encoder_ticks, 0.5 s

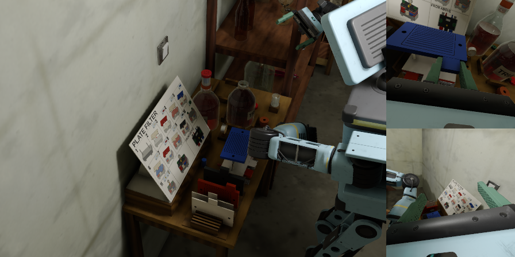R joints 59 59 -13 130 -79 47 -26, 393 -170 578, 47 88 -7, 81 -40 43, 110. L joints 88 -2 -124 109 16 -106 -48, 414 -13 159, 91 9 -42, 11 -99 3, 35. Torso joints 511. Base. Camera 67 1290 1544, 31 -64 -71, -90 -44 0
2714,2715,1896,3527,1150,2586,1753,110,3053,2029,642,3285,2226,843,1503,35,511,0,0,2048

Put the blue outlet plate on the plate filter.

2713,2715,1896,3527,1150,2586,1752,110,3039,2007,615,3260,2207,844,1496,25,511,0,0,2048
